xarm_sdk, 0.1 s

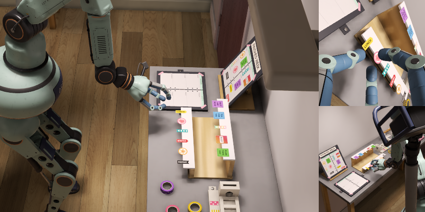R 480 -165 118, 83 2 -56, 29 -87 40, 23, tips 0 -20 146, 17 9 147, -17 9 147. Base. Camera 421 -1556 1467, 2 71 -70, 100 0 4
arm.set_servo_cartesian([480.0, -165.0, 118.1, 144.5, -46.9, 46.0])
arm.set_gripper_position(140)
arm.move_thumb(0.0, -19.6, 146.3)
arm.move_index(17.3, 9.5, 146.7)
arm.move_middle(-17.3, 9.4, 146.7)
base.move(0.0, 0.0, 0.0)

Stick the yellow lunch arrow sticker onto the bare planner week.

arm.set_servo_cartesian([491.0, -166.7, 79.9, 139.5, -49.5, 49.3])
arm.set_gripper_position(142)
arm.move_thumb(0.0, -19.7, 146.3)
arm.move_index(17.5, 9.7, 146.8)
arm.move_middle(-17.6, 9.6, 146.8)
base.move(-0.1, 0.0, 0.0)
